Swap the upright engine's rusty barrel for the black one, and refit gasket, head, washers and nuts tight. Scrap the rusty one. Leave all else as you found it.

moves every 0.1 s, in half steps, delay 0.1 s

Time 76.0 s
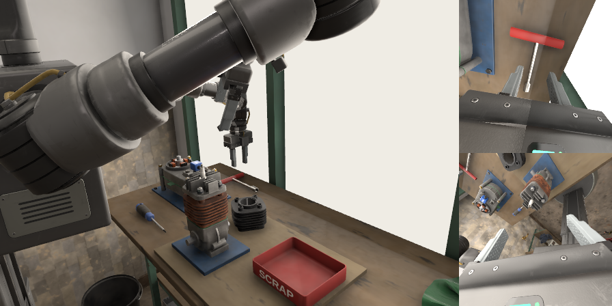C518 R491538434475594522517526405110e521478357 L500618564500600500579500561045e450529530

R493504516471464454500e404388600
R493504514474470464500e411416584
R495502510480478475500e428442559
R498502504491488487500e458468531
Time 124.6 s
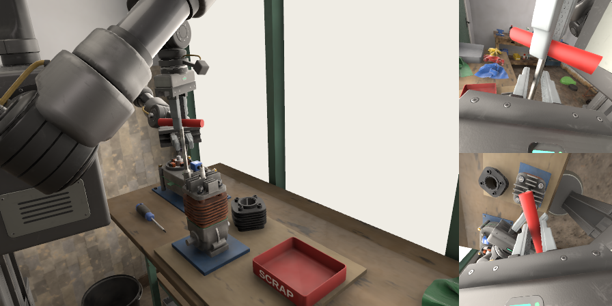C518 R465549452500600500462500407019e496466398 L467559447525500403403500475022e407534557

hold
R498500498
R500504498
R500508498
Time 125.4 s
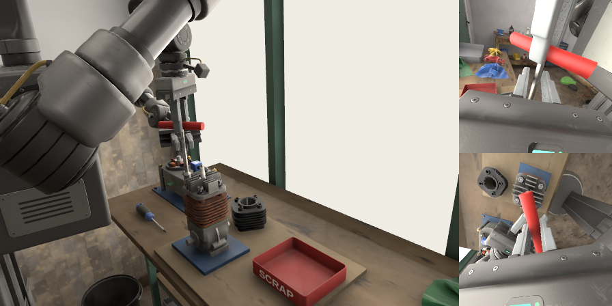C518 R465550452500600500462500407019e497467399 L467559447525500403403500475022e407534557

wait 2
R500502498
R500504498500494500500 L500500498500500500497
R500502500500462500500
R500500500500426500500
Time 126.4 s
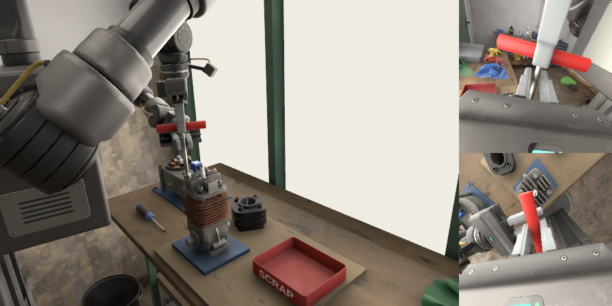C518 R466551452500600500525500403024e495464398 L467559447525500403403500475013e407534557

R500500494502494500540 L500500500500500500497
R495500488502500500540
R488500473500500500540 L500500500500500500497
R479500459500500500536
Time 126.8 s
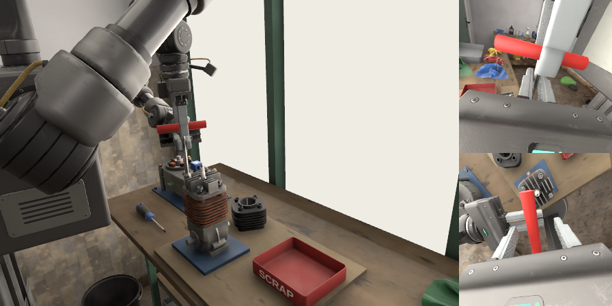C518 R465551450500600500531500405074e496464397 L467559447525500403403500475010e407534557

R473500450
R473500446
R484500441
R500500438498498500500
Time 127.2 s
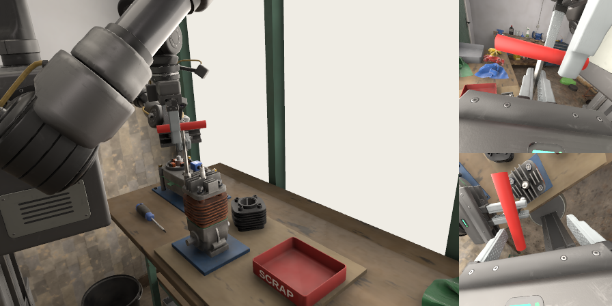C518 R460551440500600501531501405110e499463391 L467559447525500403403500475009e407534557

R534500434498496500500
R568500436498494500500
R594500470e544510431
R601500512500496500500e528512462
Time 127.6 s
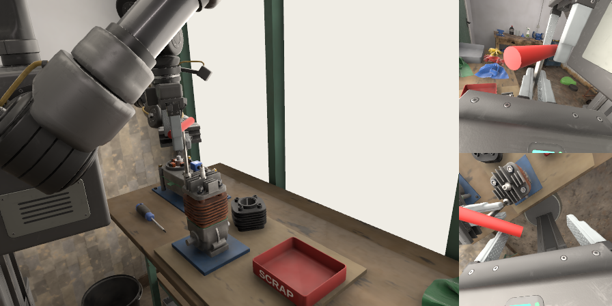C518 R468551427500600500534500406110e507464378 L467559447526500403403500474010e407535557

R578498561500496500500
R542498594500494498500
R488500601500494498500
R443500586500496498500
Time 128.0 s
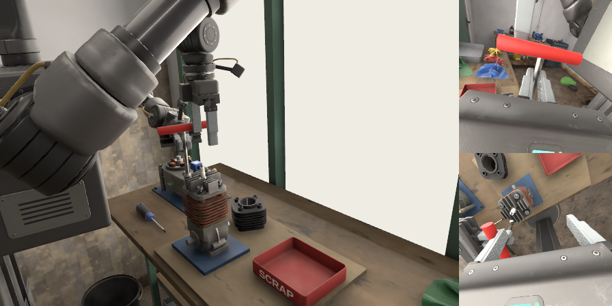C518 R482551439500600500538500407110e505466386 L467559447526500403403499474010e406534557

R412500540502496500500
R405498490502494500500
R428498440502494500500e493484488
R460498410500494500500e513484455
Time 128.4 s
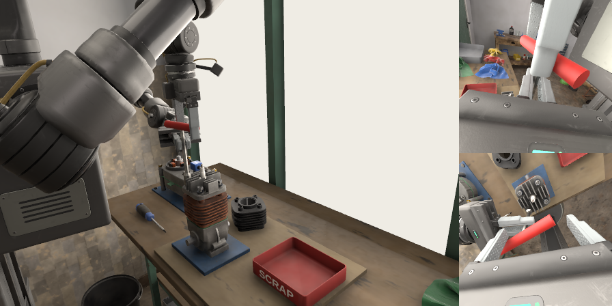C518 R467551447500600500540500408110e500466394 L467559448525500403403500475010e407534557

R512500405500494502500e538494428
R557500420500492502500
R592500460500494500500
R600500504498494500500
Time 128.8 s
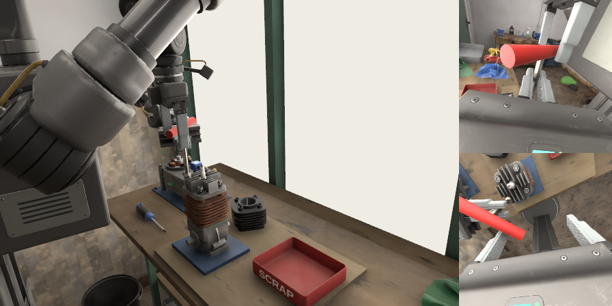C518 R469551428500600501545501411110e508465378 L467559447525500403403500475010e407534557

R580500555498494500500
R550500589
R498500600500496498500
R453500587500494498500
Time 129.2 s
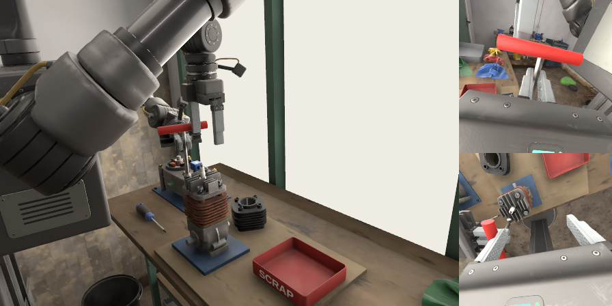C518 R483551439499600499548500413110e507468386 L467559447526500403403500474010e406534557

R417500547502494498500e454490563
R404500500502494500500
R419498449502494500500
R453498415500494500500
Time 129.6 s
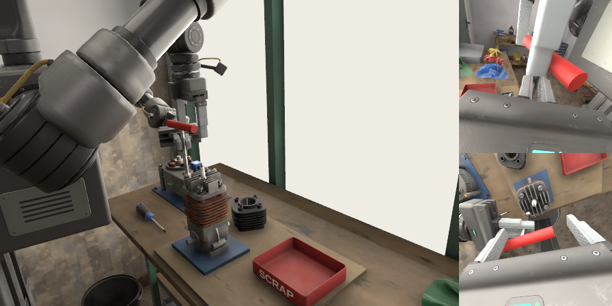C518 R468551447500600500552500415110e500466394 L467559447525500403403501475010e407534557

R504500406500494502500
R549500415500494502500
R587500452500494502500
R602500496498494500500e529508448
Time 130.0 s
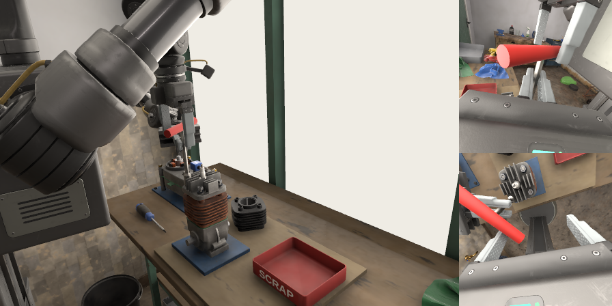C518 R470551430500600501556500417110e509467380 L467559447525500403403500475010e407534557

R587500549498494500500e494492496
R555498585500496498500e472488540
R504498600500496498500e460494573
R460500591500496498500e453498583
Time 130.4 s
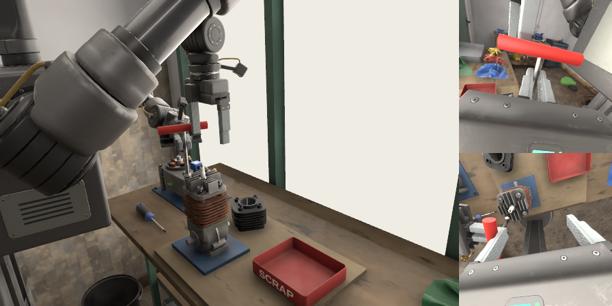C518 R485551440499600500559500419110e505466385 L467559447526500403403500474010e406535557

R423500555502494498500
R406500508502494498500
R417500455502494500500
R445498419500494502500
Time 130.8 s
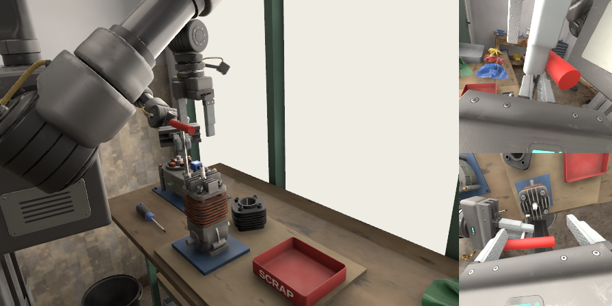C518 R470551449501600500562499422110e499465394 L467559447525500403403501475010e407534557

R494498406500494502500
R541500411500494502500
R581500445500494502500
R599500488498494500500e533510448
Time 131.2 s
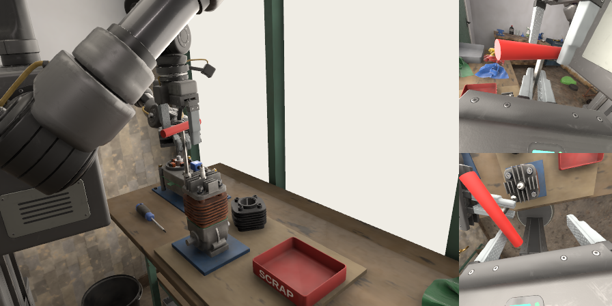C518 R471551431500600501566500424110e507465379 L467559447525500403403500475010e407534557

R591500540498494500500e510508497
R563500580500494498500
R514500601500496498500
R470500598500496498500
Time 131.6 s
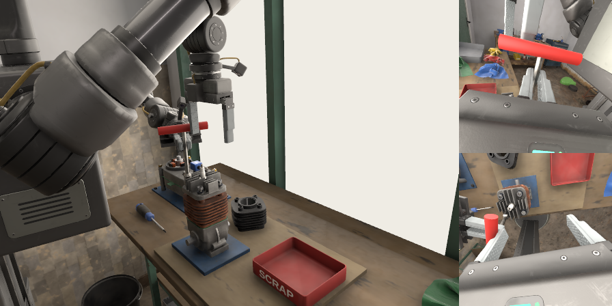C518 R486551440499600500569500428110e506467385 L467559447526500403403499474010e406534557

R428500563500496498500
R407500518502494500500
R412498465502494500500
R436498430502494500500
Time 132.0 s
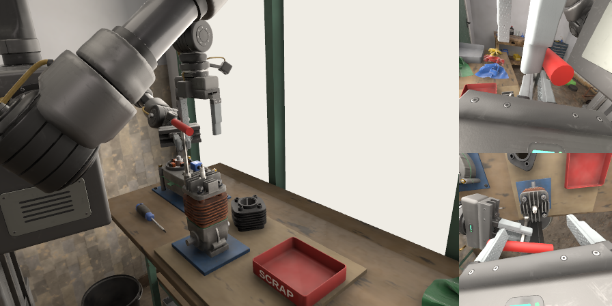C518 R475551451500600499571499430110e500467395 L467559448525500403403500475010e407534557

R469500422e517488457
R498500436500496502500
R508500465
R503500488
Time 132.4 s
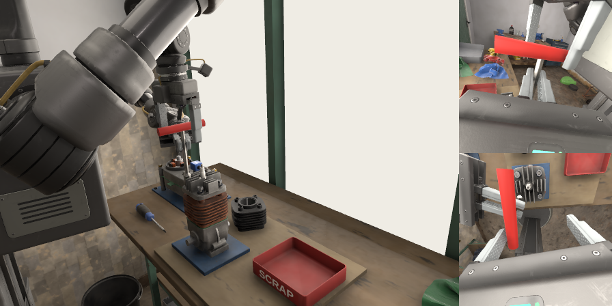C518 R467551436500600501574500432110e503465387 L467559446525500403403500475010e407534557

hold
hold
hold
hold
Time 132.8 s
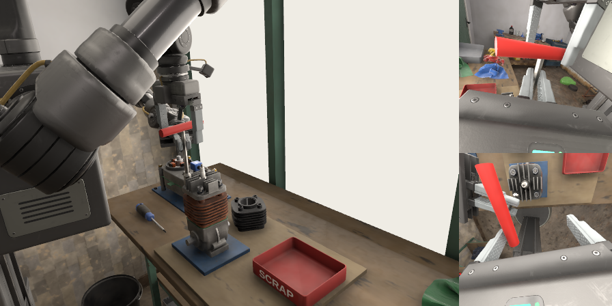C518 R467551436500600500574500433110e503465387 L467559447525500403403500475009e407535557

R500486500 L500500498500500500495
R500466500
R500438502
R500416502 L498496500
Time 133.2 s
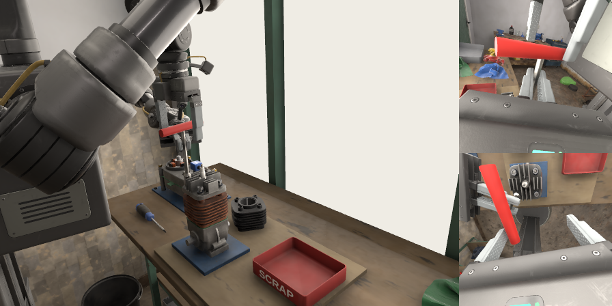C518 R467547436500600500574500433110e501462384 L467559447525500403403500475009e407535557

R498404502 L498484500
R498406502e448442463 L500466500
R505432512500504500500e446448473 L500450500
R511458521500508500500e457468491 L498444506
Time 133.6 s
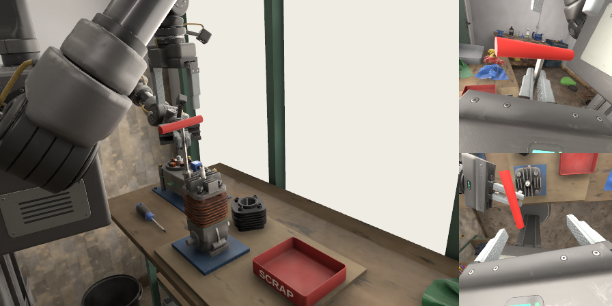C518 R467528437500600500574500432110e492451377 L467555447525500403403500475009e406531558

R518484527500510500500 L495452540
R524496531500512500500 L491468583
R524500535500514500500 L487478611e405476518
R520500535500514498500 L484482621
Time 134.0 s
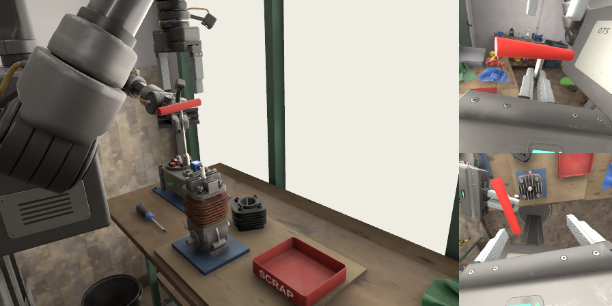C518 R471525442499600500568501427110e489450380 L466546458525500403403500475009e393526561

R520502531500512498500 L484484623
R520508527500512500500 L484486623
R517532521500510500500 L485486619
R513562515 L489486613
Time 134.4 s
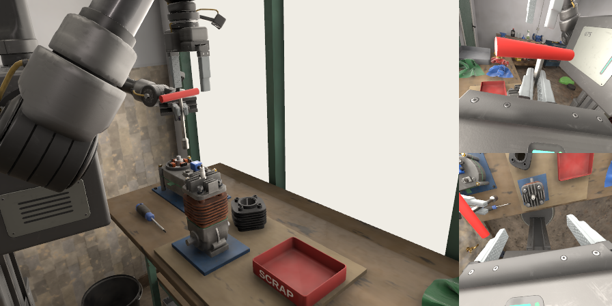C518 R475525448500600500562500422110e488451385 L463543480525500403403500475009e379525562

R506592508 L491490587
R502608502 L494494557
R500614498 L498496526
R500616496e540562536
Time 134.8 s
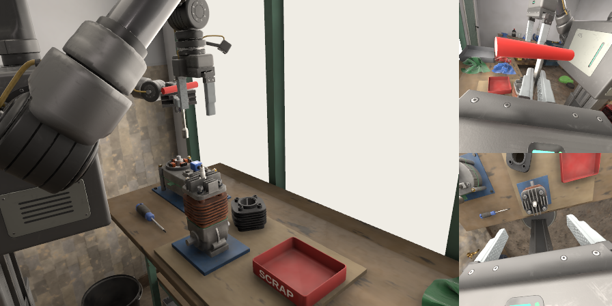C518 R476545451500600500561500420110e498463393 L460541499525500403403500475009e371525561

R500612498e534562536
R500602498e528560534
R498580500e522548527
R500550500
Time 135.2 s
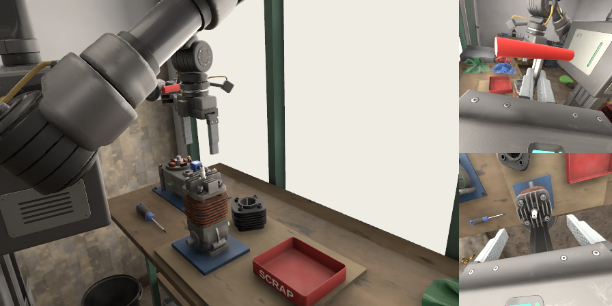C518 R476567450500600500561500420110e504475399 L461541499525500403403500475009e371525561

R500522500
hold
hold
hold
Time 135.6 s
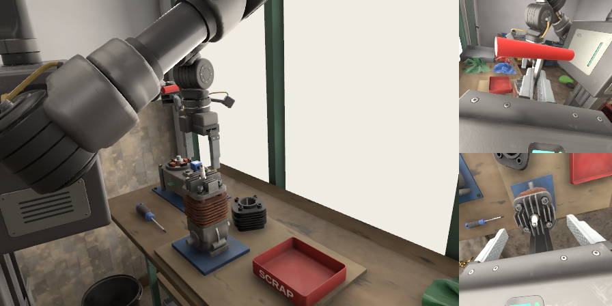C518 R476572450500600500561500420110e505477401 L460541499525500403403500475009e371525561

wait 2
R500500498
hold
L502500498
L502500498
hold
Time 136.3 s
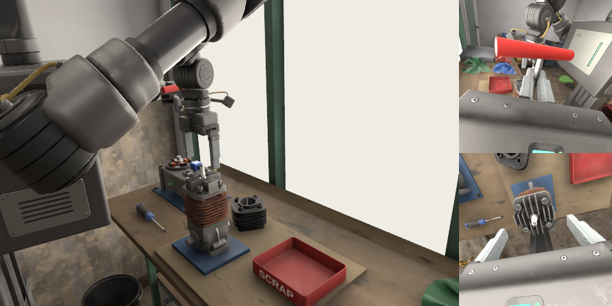C518 R476572450500600500561500420110e505477400 L461541499525500403403500475009e371525561

hold
R498508502500500500494
R496520504
R498540502
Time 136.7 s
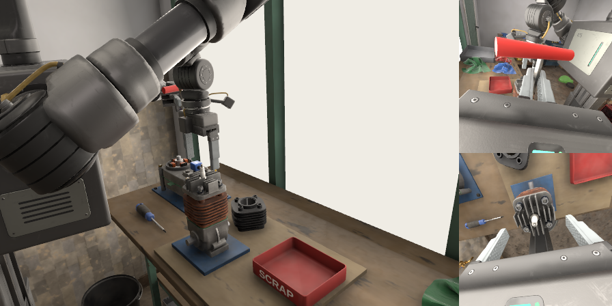C518 R476573451500600500561500420104e505478402 L461541499525500403403500475009e371525561

R500556500
R500566498
R500564500
R500552500
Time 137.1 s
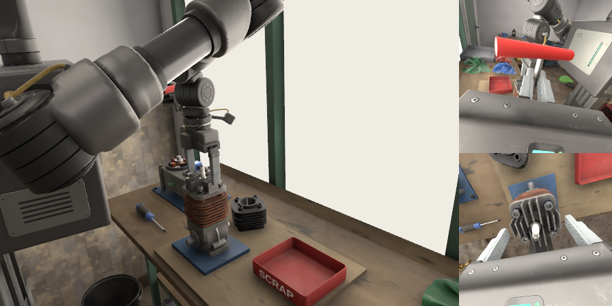C518 R476584451500600500561500420104e507485405 L461541499525500403403500475009e371525561

R500534500
R500516498
hold
hold
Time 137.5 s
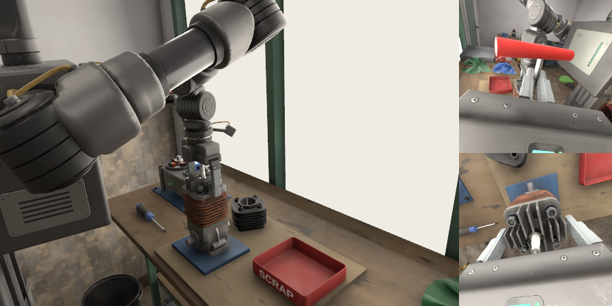C518 R476590451500600500561500420104e508491407 L461541499525500403403500475009e371525561

R500500500500500500460
R500500500500500500460
R500500500500500500460
hold
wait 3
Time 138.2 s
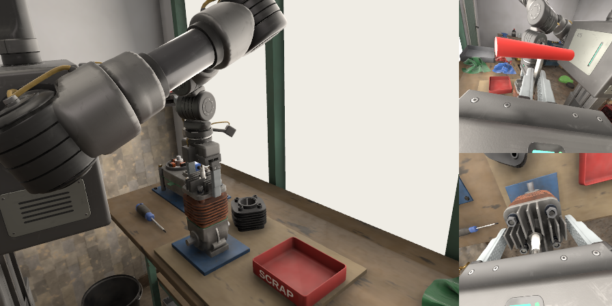C518 R476590451500600500561500420092e508491407 L461541499525500403403500475009e371525561

R500498500500500500460
R500498500500500500490
R500498500500500500490
R498498498500500500490
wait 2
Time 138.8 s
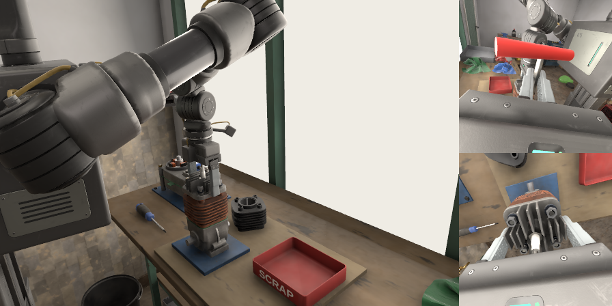C518 R476590451500600500561500420092e508491407 L461541499525500403403500475009e371525561

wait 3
R500496500
R500492500
R500488500
R500486500
R500486498
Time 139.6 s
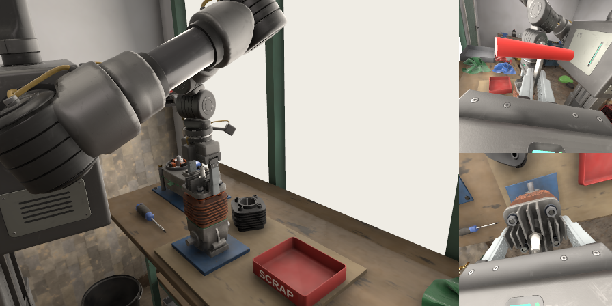C518 R476589451500600500561500421092e508490407 L461541499525500403403500475009e371525561

R500486498
R500480498
R500472500
R500466500e491470489
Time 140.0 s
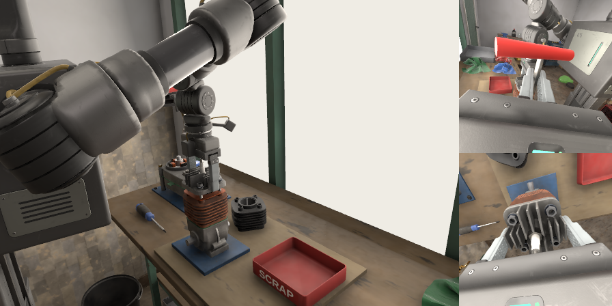C518 R476586451500600500561500420092e508488406 L461541499525500403403500475009e371525561

R498464498 L498498498
R498470498
R498480498
hold
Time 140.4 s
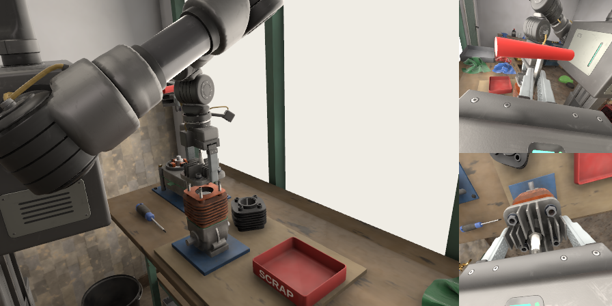C518 R476580451500600500561500420092e506483404 L461541499525500403403500475009e371525561

hold
R500498500
hold
hold
R501496492
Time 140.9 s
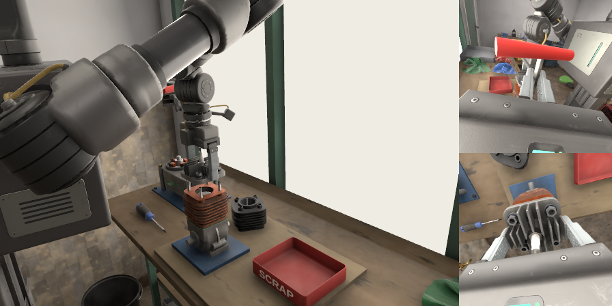C518 R476580451500600500561500420092e506483404 L461541499525500403403500475009e371525561

R505496484
R512498471
R517498459
R521498449
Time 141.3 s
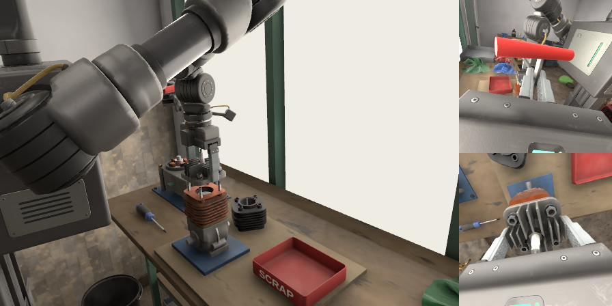C518 R478580447500600500561500420092e509482400 L461541499525500403403500475009e371525561

R522496442
R524496440
R524496440
R522498440e523492446
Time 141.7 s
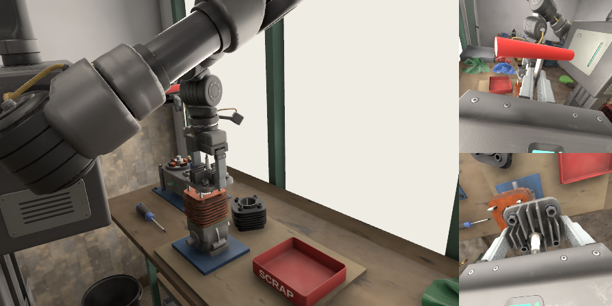C518 R482580436500600500561500420092e515482389 L461541499525500403403500475009e371525561

R522498442e521492447
R522498442e519494445
R522496440e520496441 Le504494500
R522496440e518498441
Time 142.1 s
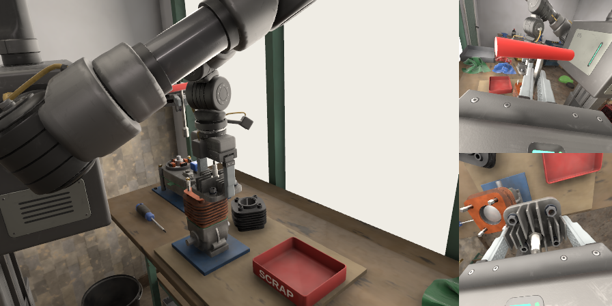C518 R487580424500600500561500420092e519481378 L461541499525500403403500475009e371525561

R524496442e516498441
R523502446e514502443
R519504451e513506449
R515510459e512510461
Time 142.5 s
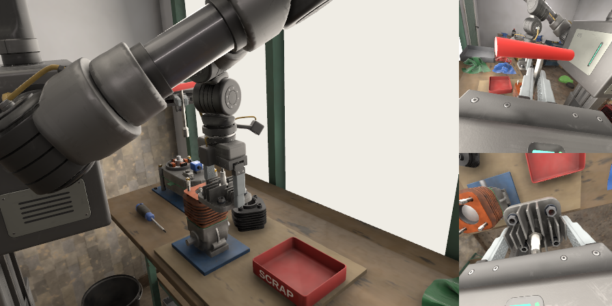C518 R492580413500600500561500420092e522482366 L461541499525500403403500475009e372524561

R512516469e512514473
R509526479e513522487
R503532486e512526499
R502536494e512530507
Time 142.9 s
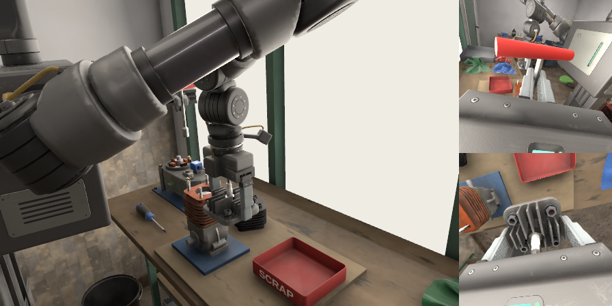C518 R494584407500600500561500420092e524485363 L461541499525500403403500475009e372524561

R500538498e513534513
R498540500e513536515
R498540500e511534515
R500540498e511534511
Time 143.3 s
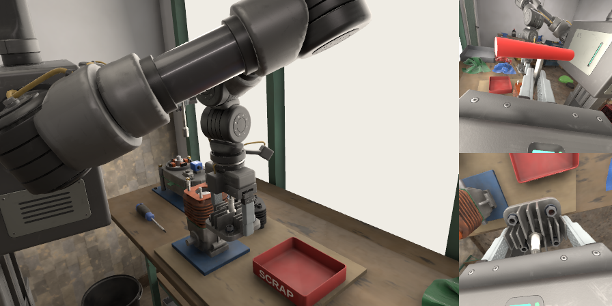C518 R494593406500600500561500420092e528494366 L461541499525500403403500475009e372524561

R500540500e511536511
R498540500e511538511
R498540498e509536511
R500538498e507536510
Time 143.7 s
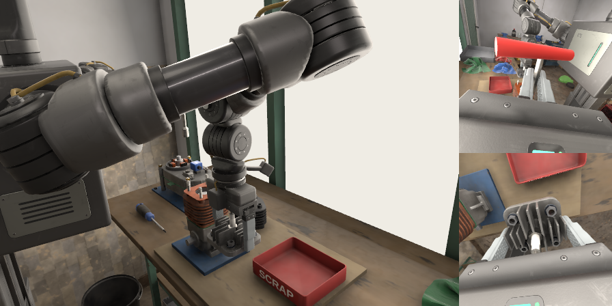C518 R494602406500600500561500420092e530502369 L461541499525500403403500475009e372524561

R500538500e507536510
R500540500e505538512
R498540500e505538510
R498540498e506538504
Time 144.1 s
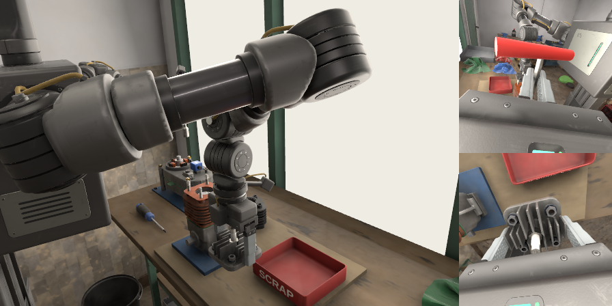C518 R494611406500600500561500420092e531510371 L461541499525500403403500475009e372524561

R500540498e506538502
R500540500e502538508
R500540500e502536506
R498540498e502538504
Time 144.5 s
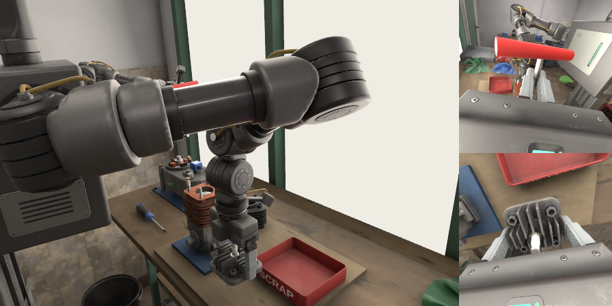C518 R494620406500600500561500420092e532518372 L461541499525500403403500475009e372524561

R500540498e502540500
R500538500e500532504
R500540500
R498536500
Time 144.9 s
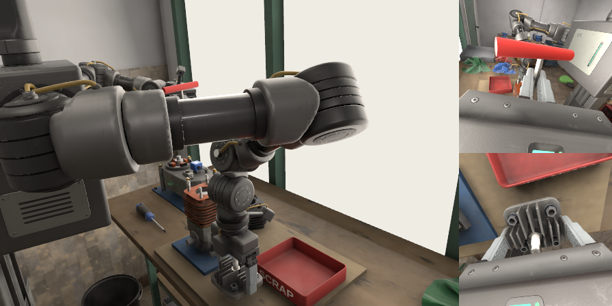C518 R494628406500600500561500420092e532524372 L461542499525500403403500475009e372524561

R498532500
R498522500
R500514498500500500516
R500506498
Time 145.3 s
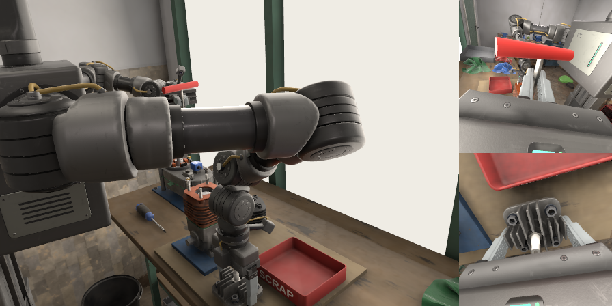C518 R494635406500600500561500420092e532531373 L461541499525500403403500475009e371524561

hold
hold
hold
R500500500
hold
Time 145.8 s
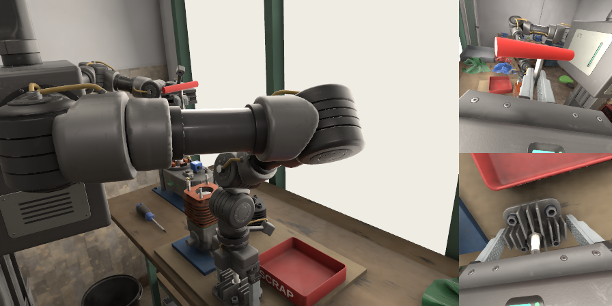C518 R494636406500600500561500420108e532531373 L461541499525500403403500475009e372524561

hold
R500482500
R500460500
R500424500
R498394498e498404494
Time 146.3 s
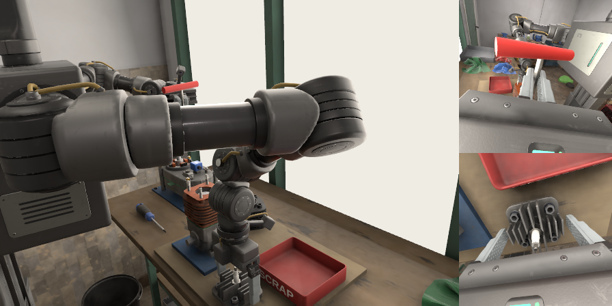C518 R494628406500600500561500420108e532525372 L461541499525500403403500475009e372524561

R500374498e493382486
R498366500e485374481
R498364500e478376471
R498368502e472376464
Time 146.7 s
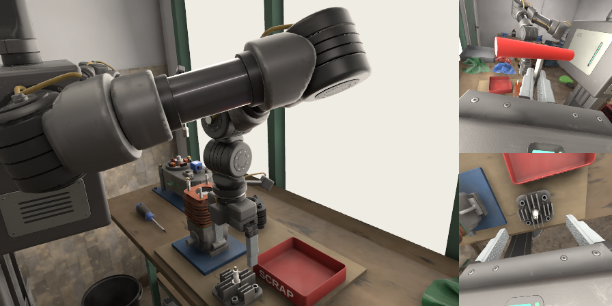C518 R494601406500600500561500420108e529500368 L461541499525500403403500475009e372524561

R493384516
R484404537
R470438570
R460466599
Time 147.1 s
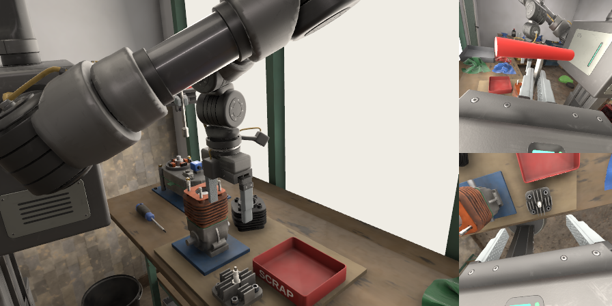C518 R492583411500600500561500420108e524485367 L461541499525500403403500475009e372524561

R451488619e457490615
R448496626e451496617
R449500619502498500500e447504612
R453500609e448508597
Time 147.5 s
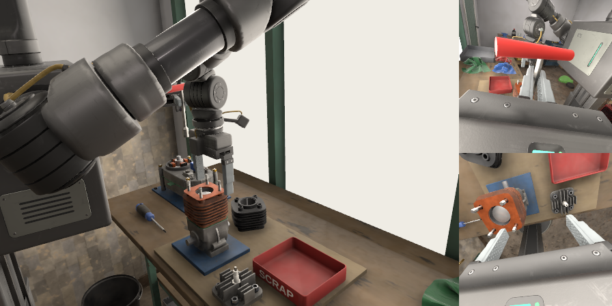C518 R481580438500600499561499421108e513482393 L461541499525500403403500475009e372524561

R465500580
R477500554
R492500525
R499500508
